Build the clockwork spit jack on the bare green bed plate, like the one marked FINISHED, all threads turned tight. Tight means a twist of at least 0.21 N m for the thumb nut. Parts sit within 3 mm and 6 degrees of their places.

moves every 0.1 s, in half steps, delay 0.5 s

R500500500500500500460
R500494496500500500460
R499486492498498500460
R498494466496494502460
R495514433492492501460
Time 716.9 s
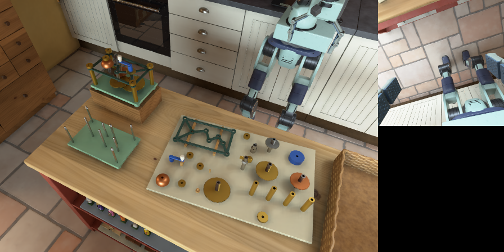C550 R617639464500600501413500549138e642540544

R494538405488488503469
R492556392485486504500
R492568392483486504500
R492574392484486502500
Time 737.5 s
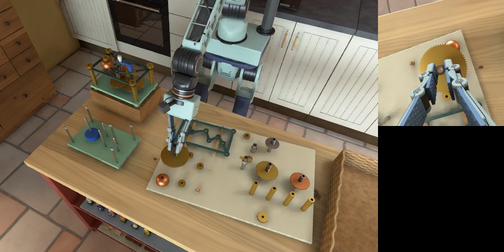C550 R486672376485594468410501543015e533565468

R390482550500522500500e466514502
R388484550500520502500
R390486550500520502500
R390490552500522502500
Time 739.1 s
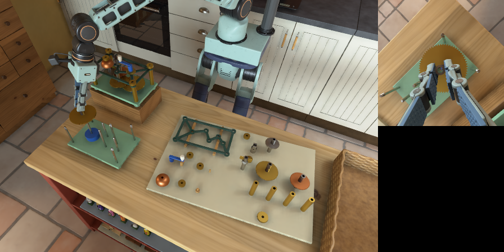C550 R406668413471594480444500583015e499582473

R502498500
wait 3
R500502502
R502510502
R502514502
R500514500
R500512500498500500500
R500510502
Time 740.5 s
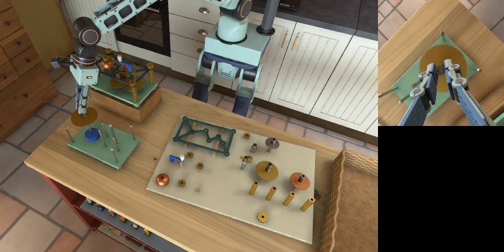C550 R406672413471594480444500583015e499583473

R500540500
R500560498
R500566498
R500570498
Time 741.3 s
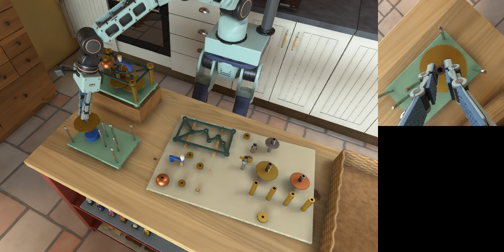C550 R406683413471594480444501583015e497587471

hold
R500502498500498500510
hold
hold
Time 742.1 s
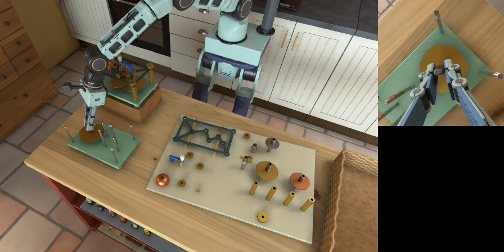C550 R406695413471593480444500583016e495592470

R504424500
R512410497500498500504
R545424491502492498500
R580454483504486496500
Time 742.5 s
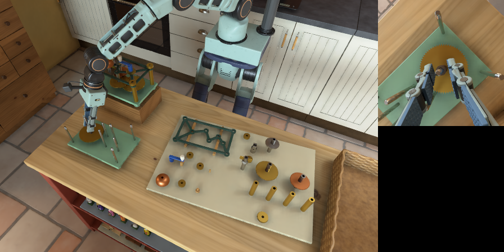C550 R406695413471594480444501583025e495591470

R603472475506480499500
R616478472506478499500
R620484471506478497500
R622488471506476497500
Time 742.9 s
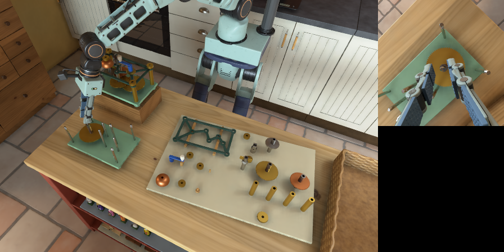C550 R408678413471593479442500582029e500581473

R620492471506476497500
R624494469504476496500
R620496471504476496500e554474502
R622498471504476496500
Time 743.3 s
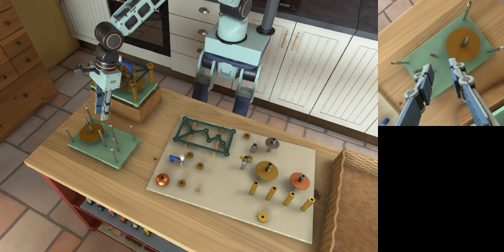C550 R432671407475594478431498572029e514569474

R622498471504476496500
R622500471504476496500
R620502471504476498500
R620504471504476498500
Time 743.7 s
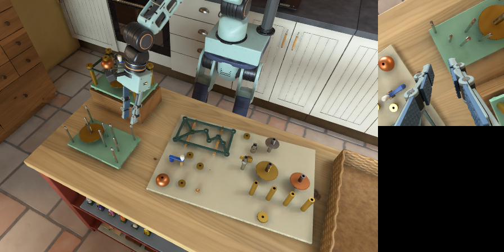C550 R455670401480595478420497560029e523563475

R622504471502476496500
R622506471502476496500
R622508469502476498500
R620510471502476498500
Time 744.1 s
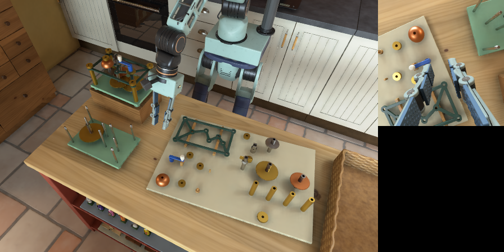C550 R482669394486596477410497544029e534558476

R622512471500476496500
R618514473500476496500
R620518471500476498500
R624520469498476498500
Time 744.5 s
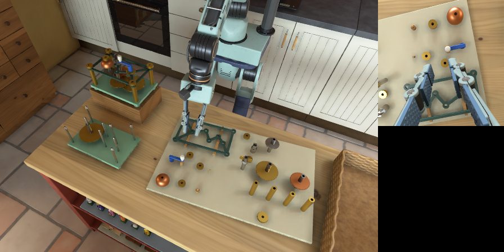C550 R513670387492597477403497525029e544557474

R618526471498476498500
R616532472498476498500
R605546475498480498500
R591554480498482498500
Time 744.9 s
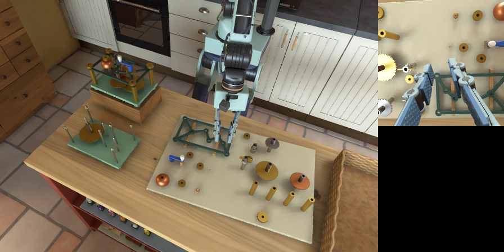C550 R539673380497597477400499506029e552559471

R554546486498488498500
R523530494
R504514498
hold
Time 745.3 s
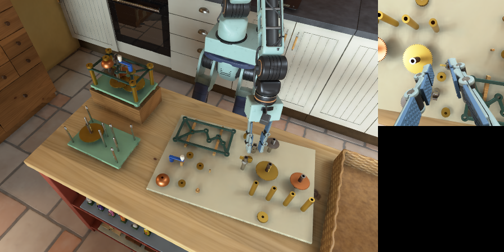C550 R562678375502597477400499491029e557563466

R498500500500500500500
hold
R500500500
R500508498
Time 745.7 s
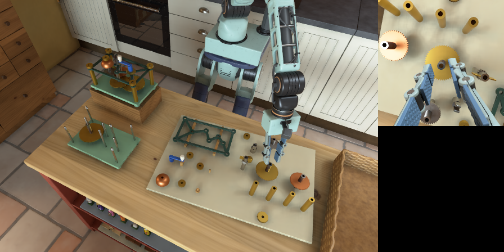C550 R575688371505597477402500482029e562570460

R500516498
R498530498
R498540498
R500538498
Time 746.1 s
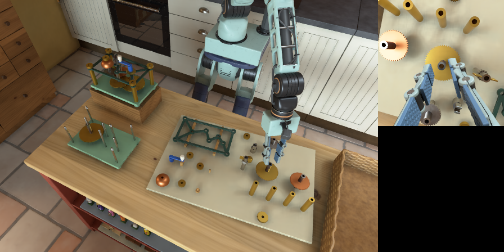C550 R575689371505597476402500482029e562570460

R502524500
R500512500
hold
hold
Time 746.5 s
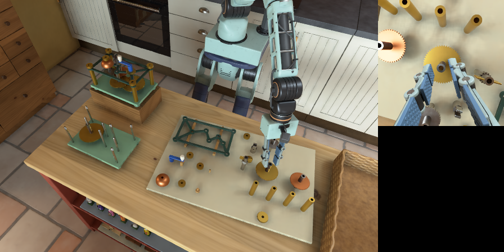C550 R575695371505597477402500482029e562573457

R500500500500500500471
hold
hold
hold
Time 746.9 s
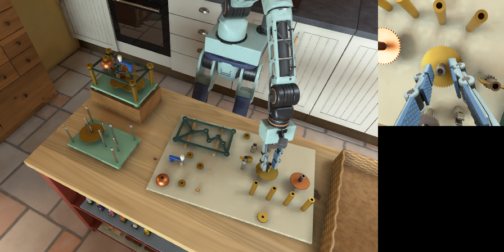C550 R575698371505597476402500482029e562575456

hold
hold
hold
hold
R500474500
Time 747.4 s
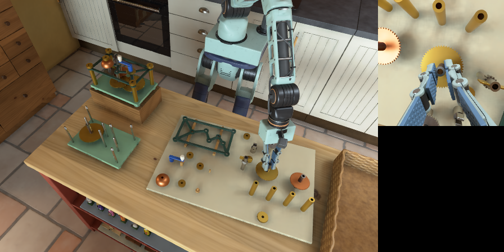C550 R575698371505597476402500482015e562575456

R498444502
R487410505500502500500
R471392509500506500500
R444392514500510500500
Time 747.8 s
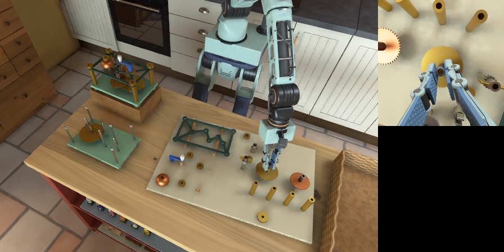C550 R575698371505597476402500482015e562575456

R423406522502514500500
R405422524502518500500
R394434527500520500500
R386446530500520500500
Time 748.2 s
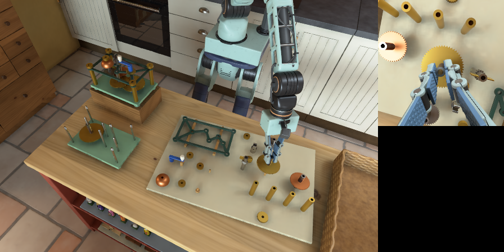C550 R572681372504597476401500484014e560566463

R386456530500520500500
R384466530500522500500
R382470529500522502500e478488520
R380474531502522502500e478492516
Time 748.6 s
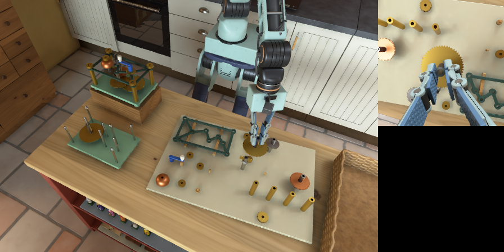C550 R556665376502597476400500494014e555559471

R380480533502522500500e473496511
R378486533500522500500
R378488531500522502500
R380492531500524502500
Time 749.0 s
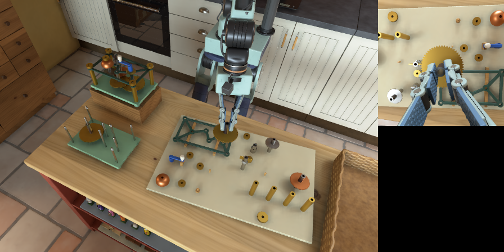C550 R527655384498597476401501512014e547553480

R378496531500524500500
R378500533500522500500
R378502533500522502500
R382506531500522502500
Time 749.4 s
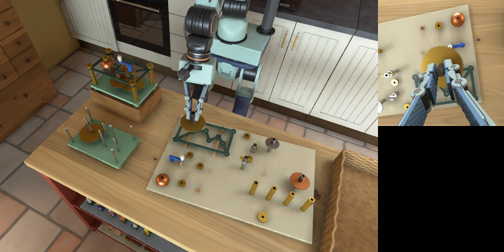C550 R503652390494597477404501527014e542552482

R380508531500522502500
R380514531498522502500
R378518531498522502500
R384526530500520502500
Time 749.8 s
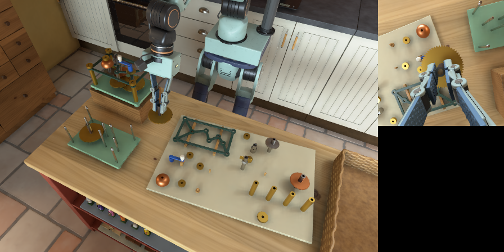C550 R476652398491597479410501543014e533555481

R388534528500520502500
R398546527500520502500
R413554525500516502500
R448546512498510502500
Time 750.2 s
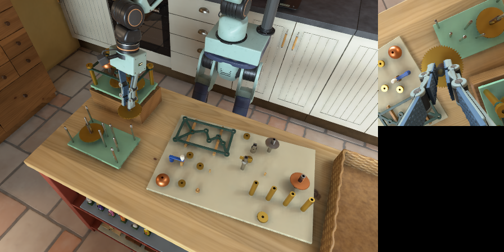C550 R449655405487597481419501558014e521561478

R479530504
R498512502
hold
hold
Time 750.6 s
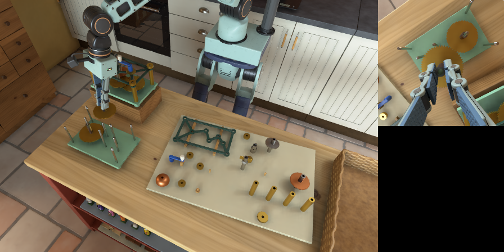C550 R423666412484597484429500570014e504576474

R500504500502502500500
R500510498
R500514498
R502512500
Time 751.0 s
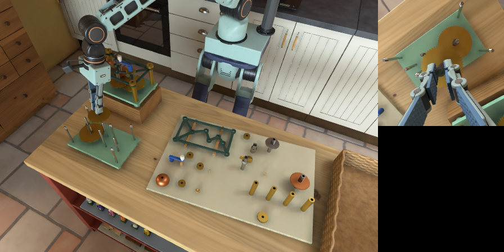C550 R421670413483597483430501572014e502578474

R502512502
R500510500
hold
R500500500
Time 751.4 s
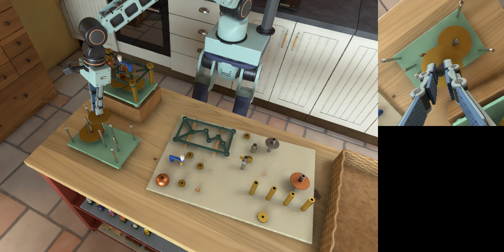C550 R420672412483597484431500572014e502579473

hold
hold
R500516500
R500536500
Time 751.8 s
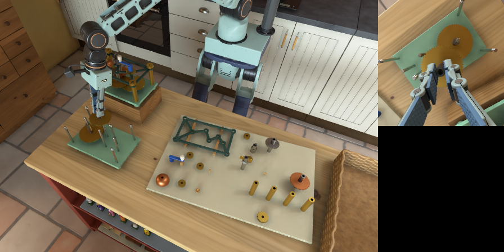C550 R421675412483597484431500572014e502580472

R500554500
R500562500
R500566500
R500560500
R500540500
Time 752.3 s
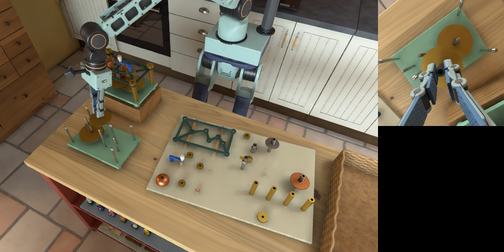C550 R421678413483597484431500572014e501582472

R500520500
hold
R500502500
hold
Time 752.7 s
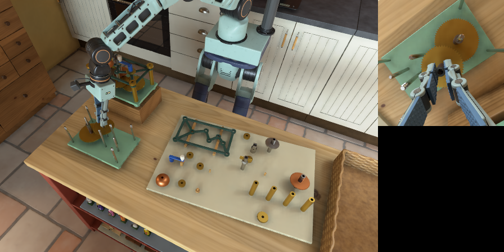C550 R421692413483597484431500572014e498587470

hold
R500504500500500498510
hold
hold
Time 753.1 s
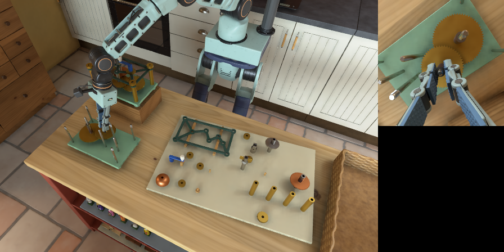C550 R421696413483597484431500572014e498588469

R500500500
R500486500
R500462500
R504434498
R512414497500498500500
R537412490500492500505
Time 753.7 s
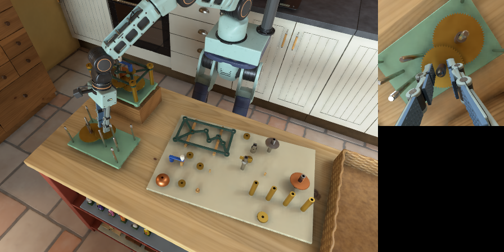C550 R421696413484597484431500572024e497589469

R571422480500486500500e554440506
R598442472502482498500
R608460470502480498500
R612474468500480498500
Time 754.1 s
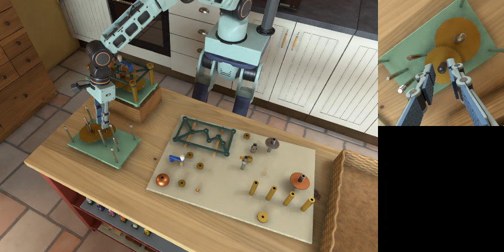C550 R421688412484597484431500572024e499585471

R616482466500480496500
R619488465500478496500
R619492465500476498500
R616496466498478498500
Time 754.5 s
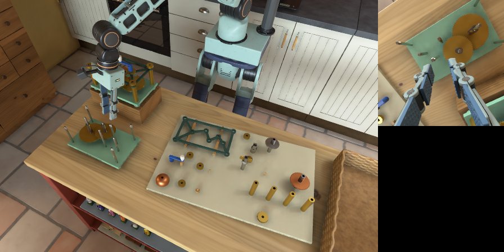C550 R438670407486597482423500564029e513569473

R618498467498478498500
R618500467500478498500
R621504465498478498500
R617506464498478498500
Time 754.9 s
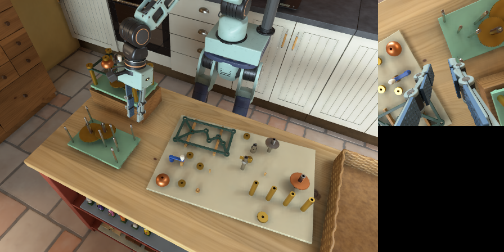C550 R464666400490597480414502550029e525561475

R616506468498478500500
R616508466496478500500
R618510467496478498500
R614512466498480500500
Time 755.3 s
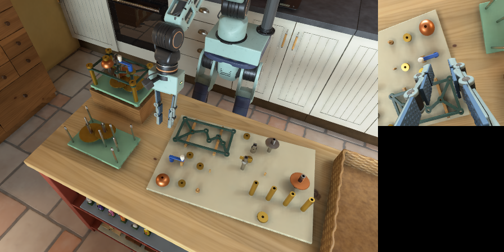C550 R487666393494597478407503537029e532558476

R618514467498478500500
R616516466496478500500
R616516466496478500500
R617518464496478500500
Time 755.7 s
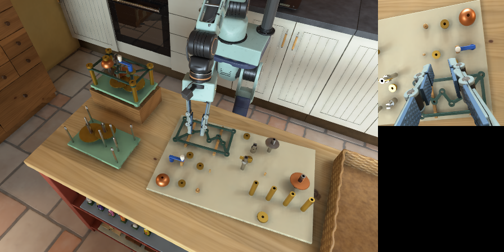C550 R516668384499597474402503519029e542557475

R617520464494478499500
R614522466494480499500e545522475
R618524469494480499500
R616526466494480501500
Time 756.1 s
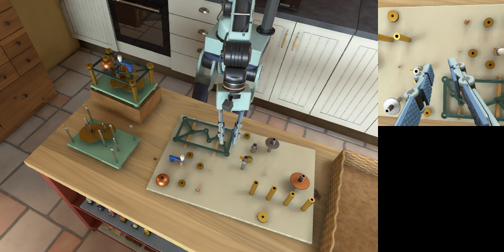C550 R542671377503596473400503502029e550559471

R616530466494478501500
R612536468494478501500
R602542471494482499500
R579540478496486500500
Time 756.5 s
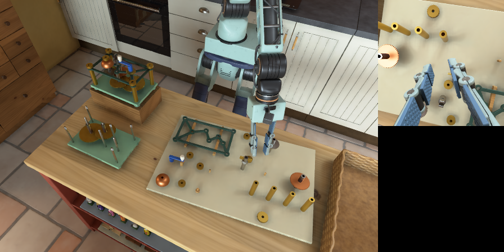C550 R565675370507595471401503487029e557563466

R544530487496492500500
R515516496
hold
R498502500
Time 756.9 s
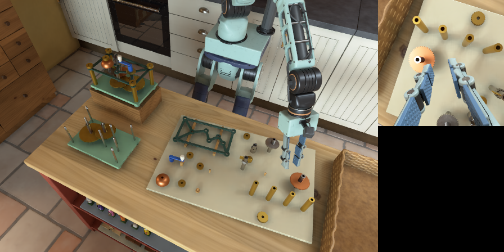C550 R593683361511594468405501470029e569574458

hold
hold
hold
R500506502
